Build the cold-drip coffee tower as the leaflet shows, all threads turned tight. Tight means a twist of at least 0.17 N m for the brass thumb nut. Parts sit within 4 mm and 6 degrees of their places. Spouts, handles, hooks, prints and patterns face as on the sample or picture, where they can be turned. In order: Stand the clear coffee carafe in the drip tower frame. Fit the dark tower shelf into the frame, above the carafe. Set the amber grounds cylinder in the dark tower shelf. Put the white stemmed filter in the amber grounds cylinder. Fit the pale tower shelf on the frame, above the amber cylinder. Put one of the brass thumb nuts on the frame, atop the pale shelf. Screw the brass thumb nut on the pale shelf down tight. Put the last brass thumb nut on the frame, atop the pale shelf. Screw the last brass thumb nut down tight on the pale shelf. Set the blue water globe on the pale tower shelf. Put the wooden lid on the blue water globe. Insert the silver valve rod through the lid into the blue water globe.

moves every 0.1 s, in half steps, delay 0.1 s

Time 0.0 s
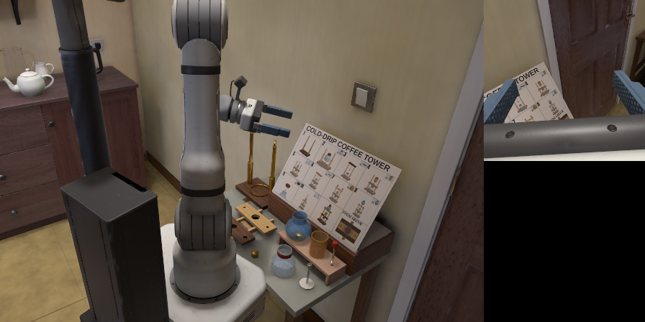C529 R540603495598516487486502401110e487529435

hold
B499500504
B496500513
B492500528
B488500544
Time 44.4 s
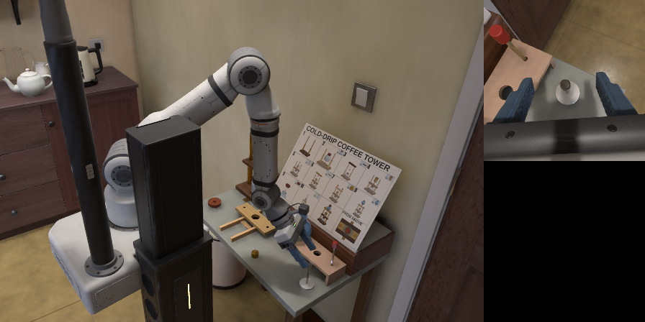C529 R561701470560576475462500408071e509564483

R502506499500500500463
R504514500
R504522500
R504526500
R505526497
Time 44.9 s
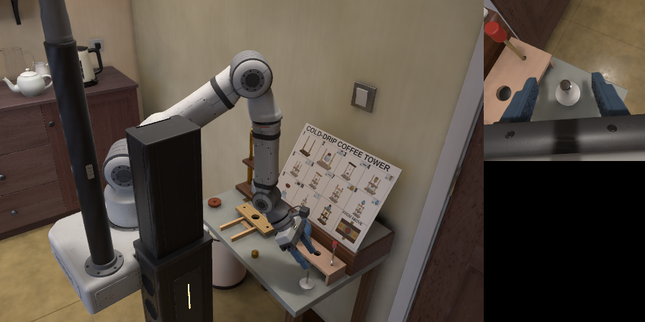C529 R562704470560576475462500408057e511567483

R505526497
R503522498
R502516499
hold
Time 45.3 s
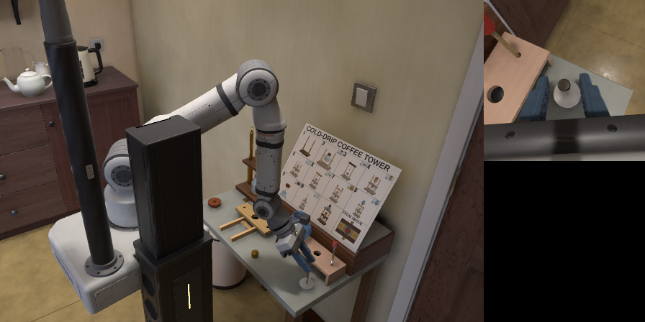C529 R563710470560576475462500408034e516573483

hold
hold
hold
R500500500500500500475
hold
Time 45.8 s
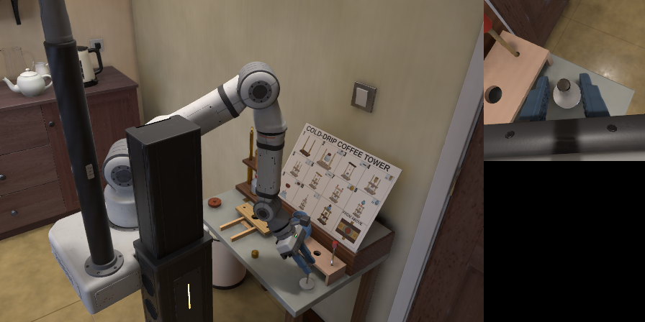C529 R563710470560576475462500408034e516573483

hold
hold
hold
hold
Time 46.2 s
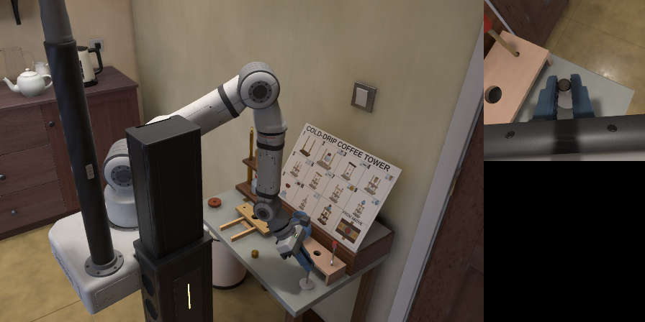C529 R563710469560576475462500408014e516573483

R501498502
R501488502500500500495
R499474503
R489456512
R480438524
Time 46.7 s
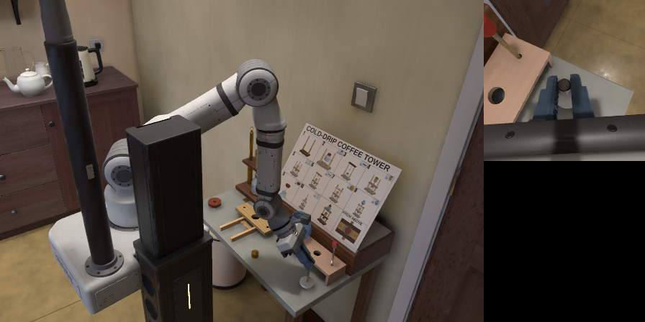C529 R563708470560576475461500408013e514571483

R466428540
R455424552
R450424560500498500500
R450428567500494500500
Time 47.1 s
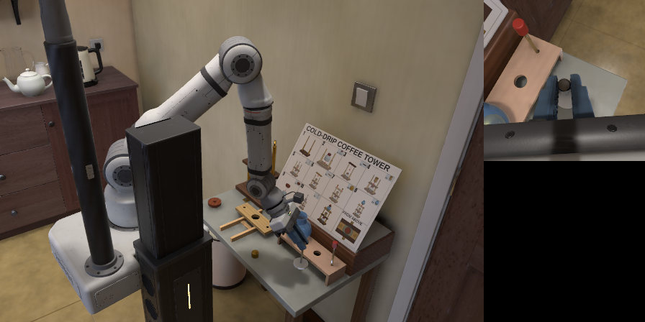C529 R556693478560576476462500408013e502557488

R453434576500488500500
R458440583500480500500
R464446589500476500500
R467450594500474500500
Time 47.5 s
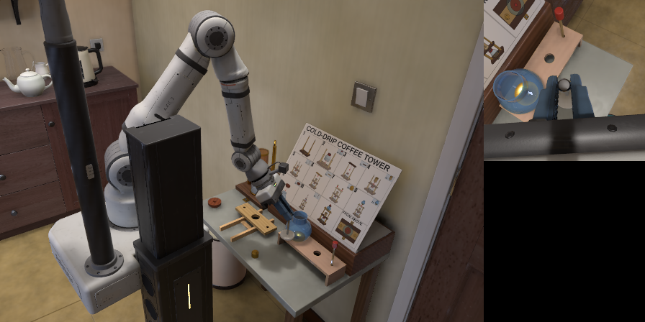C529 R546679494562576481470500405013e484545495

R470454599501474502500
R474456601501474502500
R477458602500474500500
R478460604500474500500
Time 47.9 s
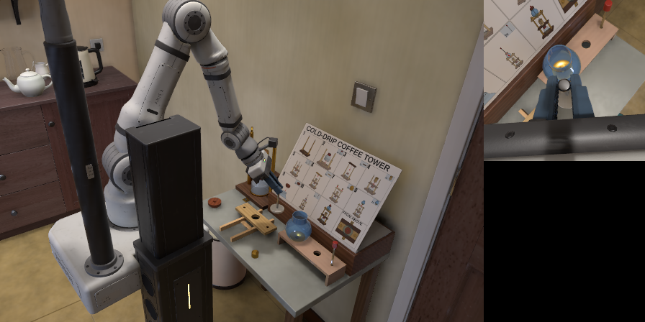C529 R539668515564577493488500401013e470538499

R477464606500474500500
R480464607502474499500
R480466607502474499500
R482466608500474500500
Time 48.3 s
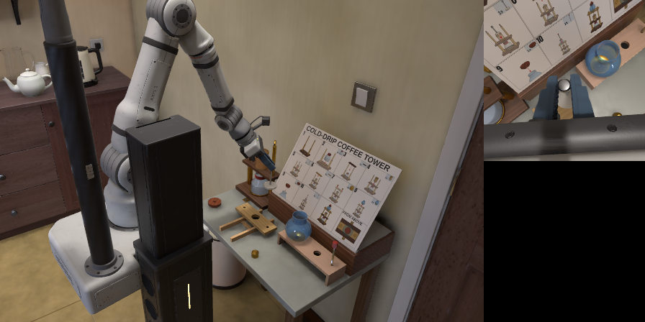C529 R534660538564576505508500400013e461535502

R482468608500474500500
R484470609503474501500
R485470608502474499500
R488474609500478500500
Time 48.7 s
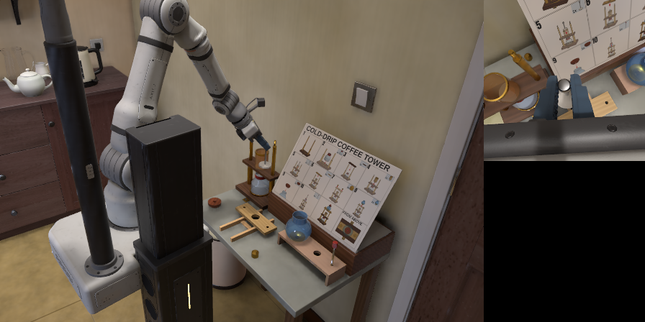C529 R529653564562576519529500404013e456536507

R494482607500486500500
R501490603500492500500
R502504586
R503516564
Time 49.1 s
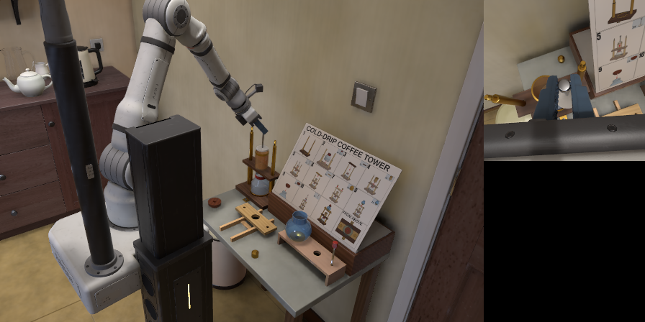C529 R528649584560576524537500407013e457539514

R503522536
R503522512
R500514500
hold
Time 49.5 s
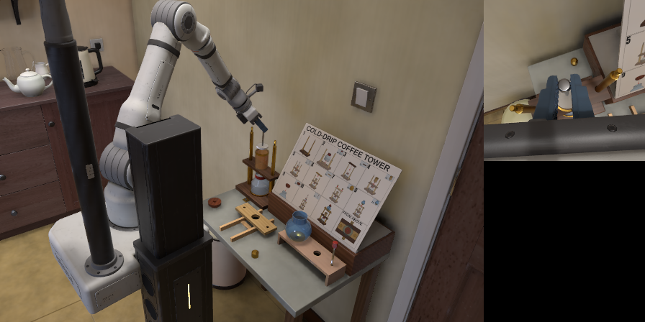C529 R529654593560576524538500407013e460543522

hold
hold
R500506500
R500512500
R500518500
